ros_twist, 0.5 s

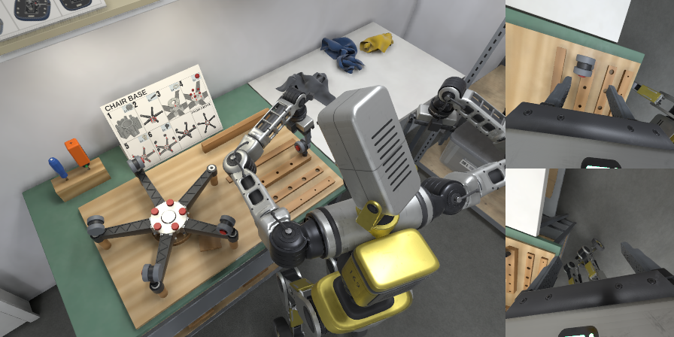R 300 -380 257, 0 0 -100, -57 -82 0, 110. L 500 -24 179, 2 -24 -97, -94 -34 7, 65. Base. Camera -231 401 1124, 55 -18 -81, -31 -95 -1

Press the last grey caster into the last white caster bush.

right_twist: {linear: {x: 0.000, y: 0.000, z: 0.000}, angular: {x: 0.00, y: 0.00, z: 0.00}}
right_gripper: {position: 0.110}
left_twist: {linear: {x: 0.033, y: -0.047, z: -0.071}, angular: {x: 0.01, y: -0.02, z: -0.06}}
left_gripper: {position: 0.065}
cmd_vel: {linear: {x: 0.000, y: 0.000}, angular: {z: 0.000}}
